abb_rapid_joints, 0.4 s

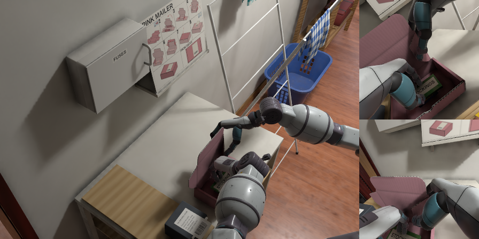R joints 31 25 -24 106 43 -60 42, 680 -42 917, -2 64 -77, 100 3 -1, 33, tips 22 30 154, 30 83 154, 6 83 154. L joints 69 38 -88 112 21 -71 78, 612 28 840, 1 -1 -100, -99 11 -1, 26, tips 21 -35 153, 30 -83 154, 6 -81 153. Torso joints 542. Base. Camera 249 826 2094, 41 -55 -73, -80 -60 0
T_ROB_R: MoveAbsJ [31.1,25.1,-24.2,106.0,42.6,-59.8,41.7], vmax, fine, tool0;
T_ROB_R: g_MoveTo 33.1;
T_ROB_R: Set_thumb [22.0,29.8,153.5];
T_ROB_R: Set_index [29.7,83.3,154.4];
T_ROB_R: Set_middle [5.9,83.4,154.2];
T_ROB_L: MoveAbsJ [69.4,38.0,-88.4,111.9,21.2,-71.1,78.0], vmax, fine, tool0;
T_ROB_L: g_MoveTo 25.6;
T_ROB_L: Set_thumb [21.4,-35.5,152.5];
T_ROB_L: Set_index [29.8,-82.5,153.5];
T_ROB_L: Set_middle [6.1,-80.5,153.5];
Set_torso [542.2];
Set_base [0.0,0.0,0.0];

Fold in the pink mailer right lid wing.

T_ROB_R: MoveAbsJ [31.4,24.9,-24.2,105.6,42.5,-59.8,41.7], vmax, fine, tool0;
T_ROB_R: g_MoveTo 28.2;
T_ROB_R: Set_thumb [21.4,31.5,153.5];
T_ROB_R: Set_index [29.7,79.8,154.4];
T_ROB_R: Set_middle [6.0,79.4,154.2];
T_ROB_L: MoveAbsJ [69.4,37.8,-88.6,111.3,21.9,-71.0,77.5], vmax, fine, tool0;
T_ROB_L: g_MoveTo 25.2;
T_ROB_L: Set_thumb [21.8,-36.0,152.6];
T_ROB_L: Set_index [29.7,-82.9,154.2];
T_ROB_L: Set_middle [6.0,-80.9,154.1];
